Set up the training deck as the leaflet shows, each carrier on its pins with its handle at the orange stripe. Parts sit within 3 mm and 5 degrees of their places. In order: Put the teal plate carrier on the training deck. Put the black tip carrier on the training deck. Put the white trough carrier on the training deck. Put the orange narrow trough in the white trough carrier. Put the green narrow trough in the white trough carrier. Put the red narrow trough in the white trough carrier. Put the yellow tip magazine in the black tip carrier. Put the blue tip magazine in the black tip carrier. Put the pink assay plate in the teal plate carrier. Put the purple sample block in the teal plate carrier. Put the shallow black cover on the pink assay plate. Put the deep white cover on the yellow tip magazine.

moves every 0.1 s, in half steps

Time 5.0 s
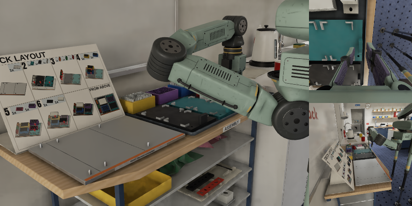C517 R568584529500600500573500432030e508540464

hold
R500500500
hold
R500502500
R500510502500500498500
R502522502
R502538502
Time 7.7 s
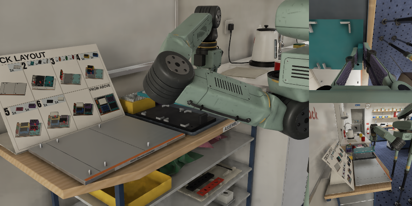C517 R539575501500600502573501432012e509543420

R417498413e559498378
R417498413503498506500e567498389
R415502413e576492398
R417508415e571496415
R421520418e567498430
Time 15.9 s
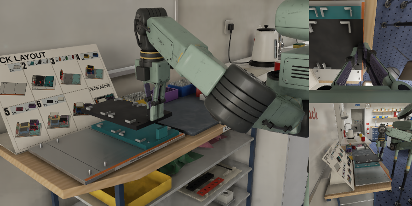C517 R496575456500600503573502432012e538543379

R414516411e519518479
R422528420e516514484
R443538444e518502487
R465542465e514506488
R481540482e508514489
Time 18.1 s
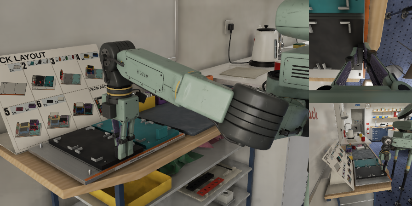C517 R478594438499600502573502432013e542550374

hold
hold
hold
R500494500
R500482500
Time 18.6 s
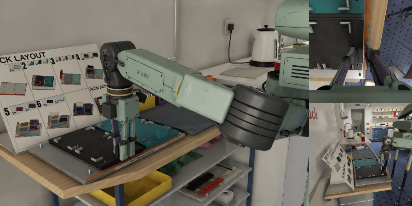C517 R478593438498600502573503432026e542550374

R505462503
R512440512
R531438536500500500529
R556454567
R575476588
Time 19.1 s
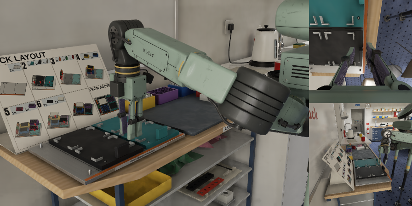C517 R484581445498600502573503432032e542543377

R582488595498500498500
R582496595e468492527
R583500597e458494534
R583502599e455492541
R583500597e445494552
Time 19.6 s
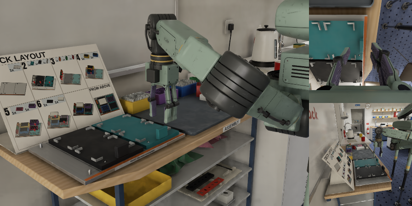C517 R507579470498600501573502432055e535538385

R585500597e430510563
R581500595501500496500e434502572
R583502597e448478584
R583500597e445480595
R582500595e443490607
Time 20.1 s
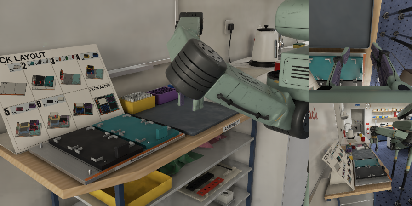C517 R529579495499600500574501432055e519535406

R581502595e443502619
R583502597e445512635
R583500597500500498500e456512644
R583500597e475504645
R583500599e491500645
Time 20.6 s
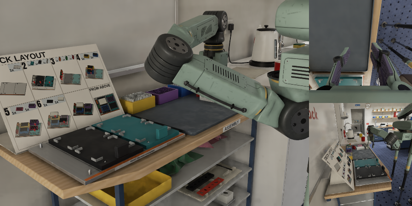C517 R552579520500600499574500432055e508535443

R581500595e502504639
R581500595e517498633
R582500595502502500500e526508636
R583500597e537508630
R581502595
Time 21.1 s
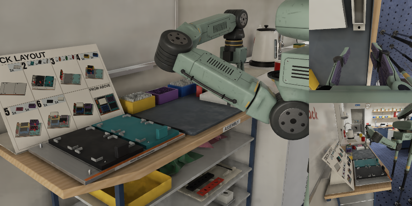C517 R572579542500600499573500432055e515536479

R581502595
R581506595e558520611
R578512594e562532608
R569522585
R554526565
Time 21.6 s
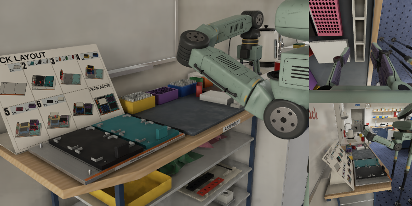C517 R595582568500600499573499432055e532538507

R535528543
R518530526
R506522511
R501510504
hold
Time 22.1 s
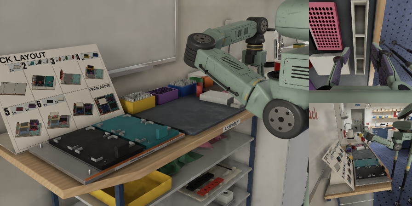C517 R601587574500600500573500432055e537541512

hold
hold
R498506498
R496514499
R496522499
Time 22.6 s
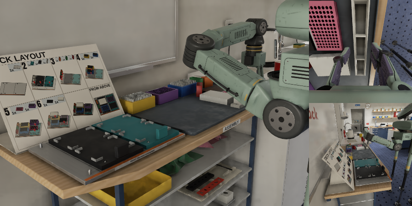C517 R600589574500600500573500432055e536542512

R498528500
R500524500
R500514500500500498473
R500508500
hold
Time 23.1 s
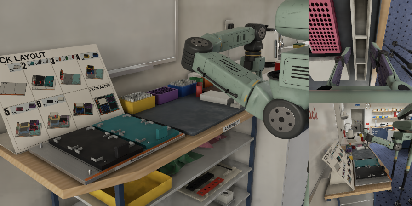C517 R600594574501600500573500432047e535544512

R500502500
hold
hold
hold
hold
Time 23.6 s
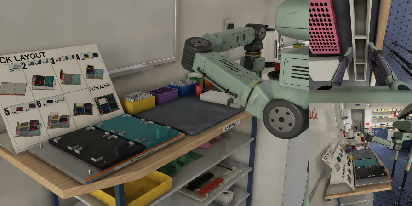C517 R600594574500600500573500432036e535544512

R500488498
R497470496
R488444490
R475426479500498500500
R449426457500494500500
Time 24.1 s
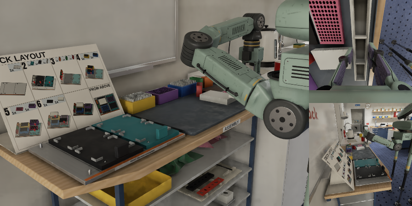C517 R597583572501600500573500432036e534539509

R428438438500490500500
R410458422500484500500
R405478417498480500500
R403492417498476500500
R403498417498474500500e442512395
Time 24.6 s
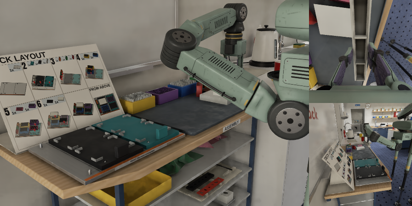C517 R572574550501600501584500446036e518536485

R401500415498472500500e448518392
R403500415498470500500
R403500413498468500500
R403500415498468500500
R401500415498468500500
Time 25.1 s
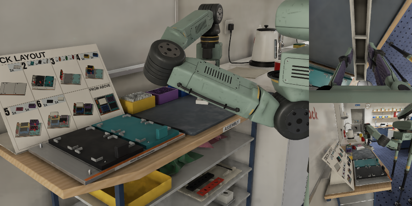C517 R545574529500600501596500471036e506540455

R401500413498466500500
R401500415498464500500e514492377
R399500414498462500500e525488379
R401500413498462500500
R403500415500464500500e525512407
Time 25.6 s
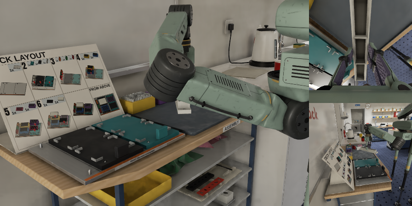C517 R522574509501600501600499501036e508542424

R401500415498464502500e541488409
R403498415498464502500e543486421
R405498415498464502500e533500437
R403500417500466500500e525512446
R401502415500466500500
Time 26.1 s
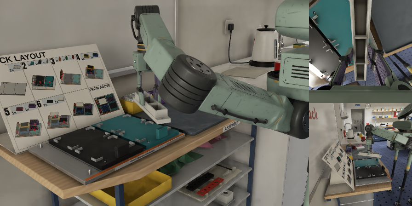C517 R493574485501600501593499536036e517542404

R401500415500466502500
R401500415498468502500e528484472
R403500417498470500500e526474482
R401498415498470502500
R401500415500474502500
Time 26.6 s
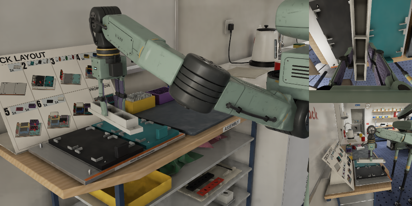C517 R466574463500600501580499561036e522541397

R401504415500476502500
R403508419498478502500
R408518424498482502500
R417528431498486502500
R438538450498492502500
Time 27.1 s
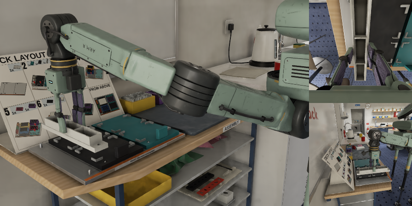C517 R442578442501600501568499573036e518544401

R457542468
R478540485
R491532495
R496518499
hold
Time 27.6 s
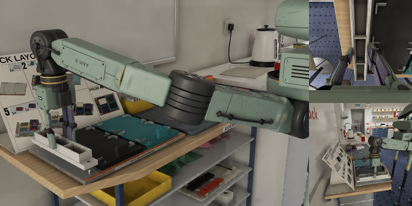C517 R438586439500600500568500573036e516548401

hold
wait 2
R503506504
R503512504
R500516502
R500518500
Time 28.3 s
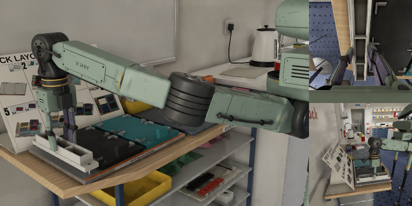C517 R438588440500600500568500573036e516549400

R500518500
R500514502502500500500
R500508502
hold
hold
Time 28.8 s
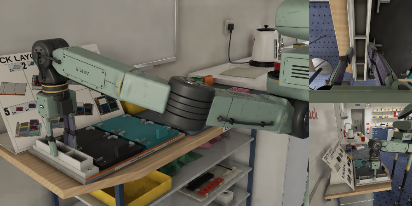C517 R438592440500600500568500573036e516551399

R500500502500500500514
hold
hold
hold
hold
